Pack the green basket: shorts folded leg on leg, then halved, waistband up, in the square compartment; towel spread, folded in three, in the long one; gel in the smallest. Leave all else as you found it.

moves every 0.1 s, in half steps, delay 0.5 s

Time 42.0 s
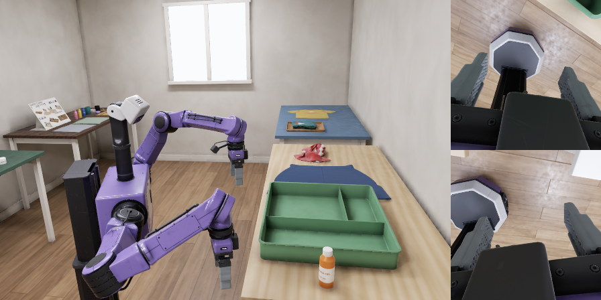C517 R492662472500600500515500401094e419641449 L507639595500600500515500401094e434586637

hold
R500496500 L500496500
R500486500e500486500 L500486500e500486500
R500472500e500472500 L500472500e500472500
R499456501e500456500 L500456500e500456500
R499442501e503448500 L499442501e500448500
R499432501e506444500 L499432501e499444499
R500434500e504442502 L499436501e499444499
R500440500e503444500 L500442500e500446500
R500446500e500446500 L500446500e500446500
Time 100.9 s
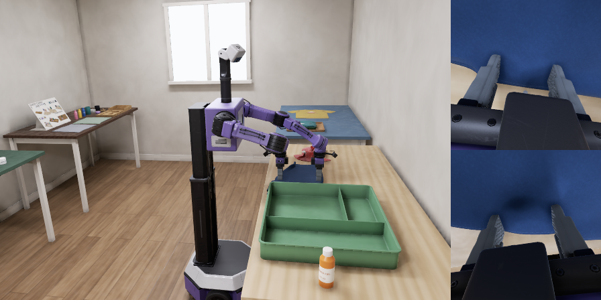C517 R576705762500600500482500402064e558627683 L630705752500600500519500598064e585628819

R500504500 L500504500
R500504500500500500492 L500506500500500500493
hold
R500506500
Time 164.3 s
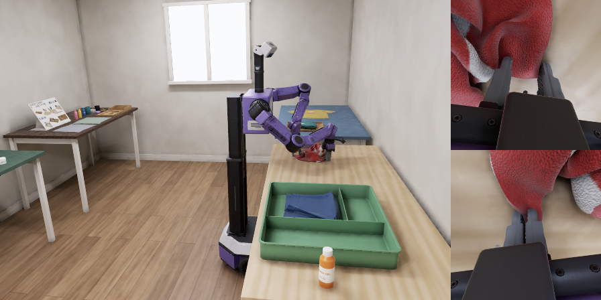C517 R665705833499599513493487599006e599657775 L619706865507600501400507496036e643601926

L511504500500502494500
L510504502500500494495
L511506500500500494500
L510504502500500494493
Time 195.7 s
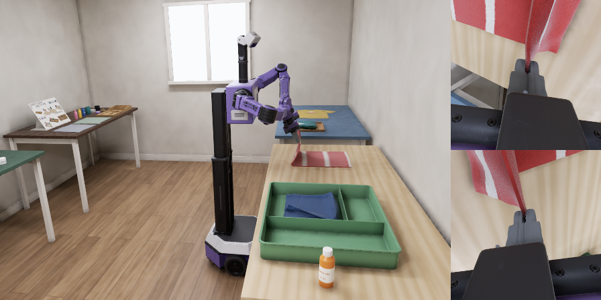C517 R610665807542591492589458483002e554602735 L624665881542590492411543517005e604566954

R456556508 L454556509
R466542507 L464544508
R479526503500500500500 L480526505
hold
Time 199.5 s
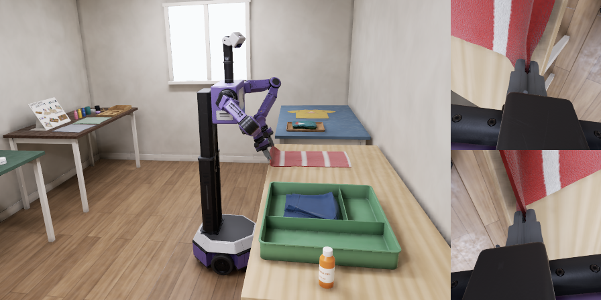C517 R567695818544589491588455483002e530619744 L581695891544590492412545517005e590591950

hold
hold
R500500500499498501513 L500498500500500500512
R500498500499498501531 L500496500500498500529
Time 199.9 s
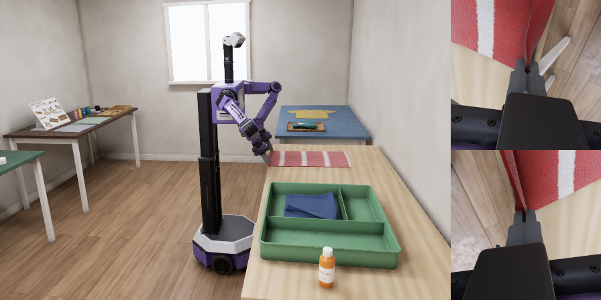C517 R565702819546588491587453483002e529623746 L579702893546588491413547517005e591598948

R500494500 L500494500
R500490500500500500506 L500490500501500501506
R493484501500500503500 L493484501501500504500
R486478502501500507504 L486478502502500509505
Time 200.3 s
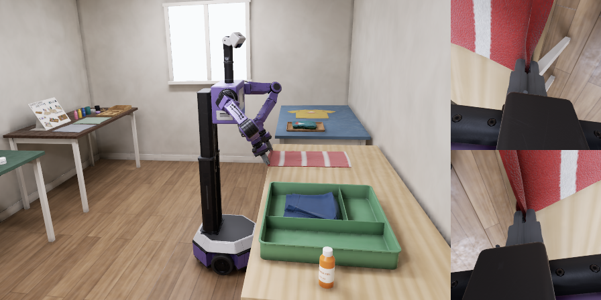C517 R564703819546588491587453483002e529623746 L579703893546588491413547517007e591599948

R481466503502500514500 L481466503502500514500
R484452504503500519506 L484454504503500519505
R494438503503500524500 L496438504505500523500e486422529
R507426499504500528510e505454485 L508426503506500527511e477404534
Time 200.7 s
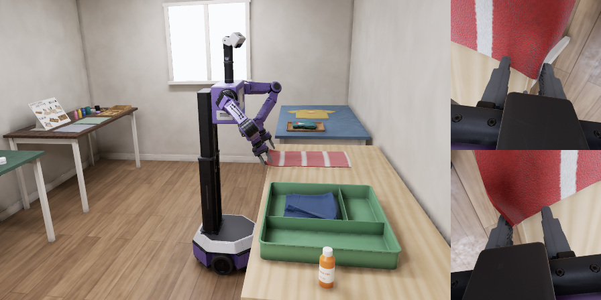C517 R564702819546588491587453484040e530623746 L579702893546588491413547516040e591599948

R528416496506500530500e512446486 L531416501506500530500e466390540
R551410491506500530510e517442489 L551410499506500530509e457388536
R574408489506500527500e527438497 L574408497504500528500e452398533
R591408487505500526510e534442504 L594408495505500526510e455420528
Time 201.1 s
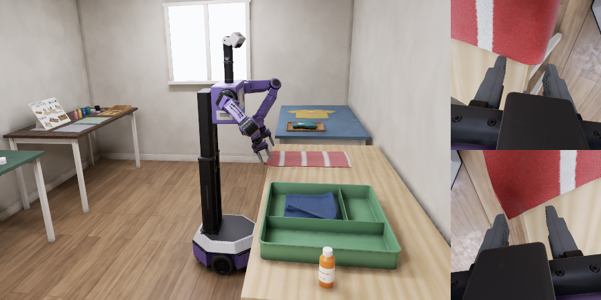C517 R562696819539592493590460483050e529620745 L576696893539592493410539517050e590593950

R603412485505500526500e539448513 L606412495503500524500e464444520
R608416485503500524510e543454520 L612414495503500524510e477468510
R610420483505500523500e546458526 L613418496503500524500e489480502
R608424485505500520504e548462532 L612422498503500521504e500490492
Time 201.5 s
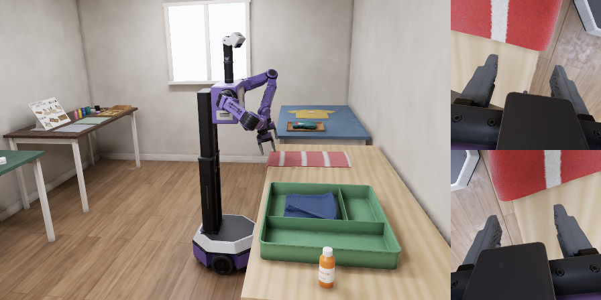C517 R565684819525597495595474483069e531612742 L580684894525597496405525518070e586576956

R607428483504502516500e548468535 L609430498502500514500e508494485
R603436485e547474536 L603436497501500510500e512498478
R593446486e540478534 L595448497e514500477
R581458488500500500500e534484531 L584458499e514502477
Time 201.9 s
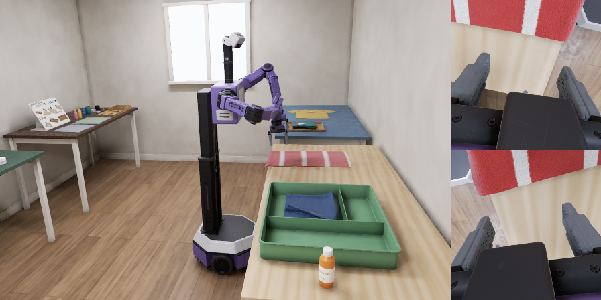C517 R581669816510599497598489482089e537603744 L596669893511599499402511519090e579565960

R561468490 L562470500e512502481
R543480493 L544478500
R523490495 L523490501
hold
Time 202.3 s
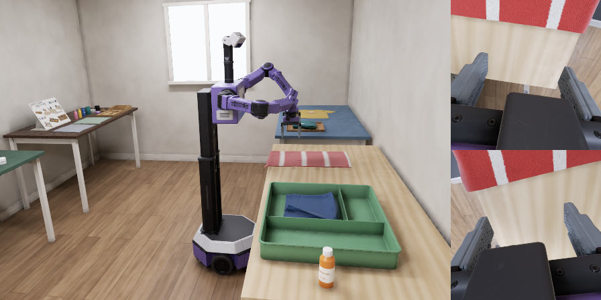C517 R602656813500600500598500482093e545597749 L617656892500600500402500519094e579563958

hold
hold
B501500500
B507500500
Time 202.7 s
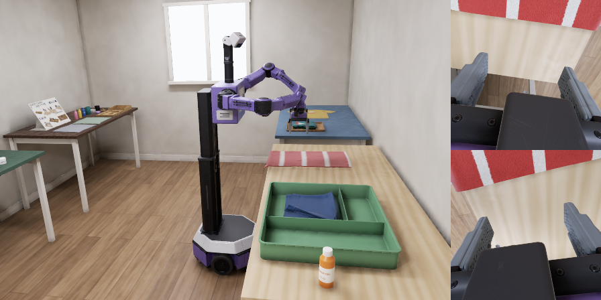C517 R612651811500600500598500482093e550594754 L627651892499600500402499519094e581564955

B519500500
L504500499 B533500500
B546500500
B556500500
B563500500
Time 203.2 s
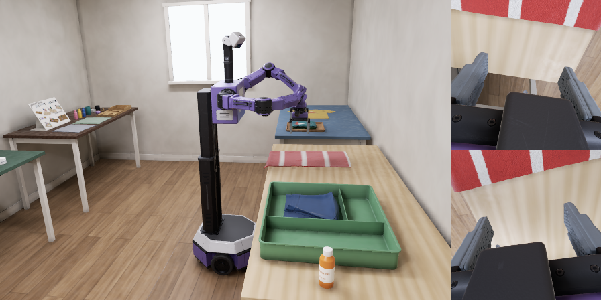C517 R613651811500600500598500482093e551594754 L628651892500600500402500519094e582564955

B567500500
B567500500
B563500500
B555500500
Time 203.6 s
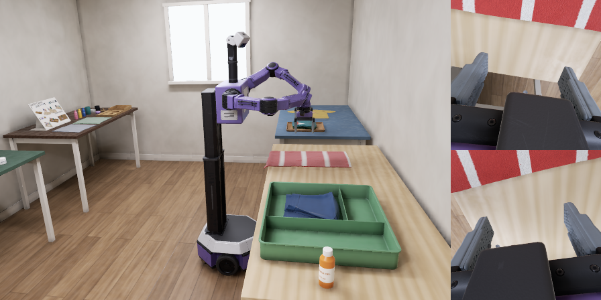C517 R620650809501600500598499482093e562594752 L635650891501600500402501519094e593564952

B546500500
B534500500
B520500500
hold
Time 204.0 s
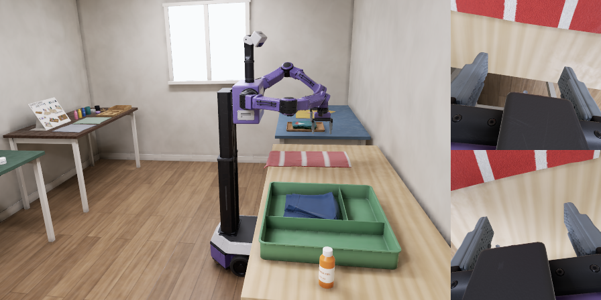C517 R649651804500600500598500482093e587594747 L665650885500600500402500519094e618564947

hold
hold
hold
hold
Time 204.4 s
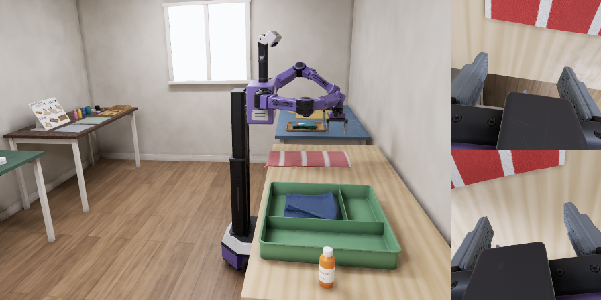C517 R669651800500600500598500482093e606594743 L685651881499600500402499519094e637564943

hold
hold
hold
hold
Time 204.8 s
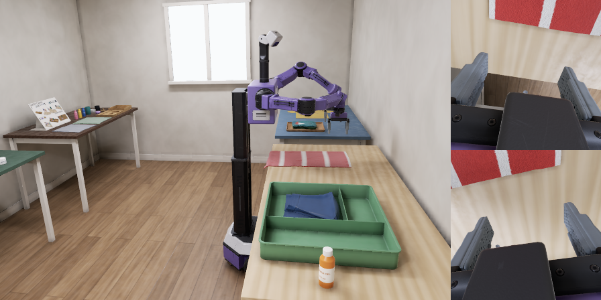C517 R669650800500600500598500482093e608594743 L685650881500600500402500519094e639564943

hold
hold
R510514502500500500460 L509514498500500500460
R518530502501500501460 L516530494501500501460
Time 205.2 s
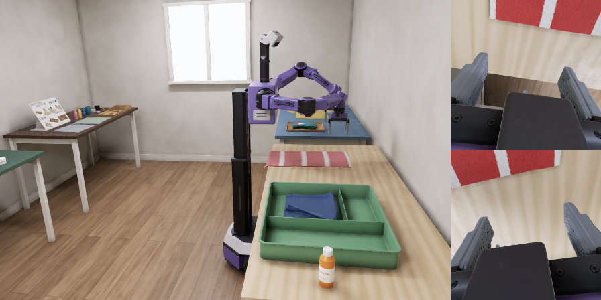C517 R670651799500600500598500482093e608594743 L686651881500600500402500519094e639564943

R531554504500500503465 L529554490500500503460
R541572506501500504500 L540572485501500504490
R551584508501500504500e528548542 L547584484501500504500
R552588509501500504500 L549588482501500504500e539566451
